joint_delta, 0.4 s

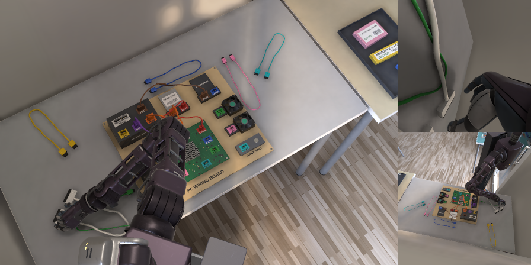R joints 19 60 -68 117 -19 -19 2, 407 -132 39, 79 -4 -61, 4 100 0, 39, tips 12 4 104, 13 75 105, 6 37 63, -9 34 55, -18 33 50. Torso joints 728. Base. Camera -74 105 1583, 9 -39 -92, -95 -31 3

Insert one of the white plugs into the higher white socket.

R461476526436457574503500t500500500i500500500m500500500r500500499l501500499 B500500500
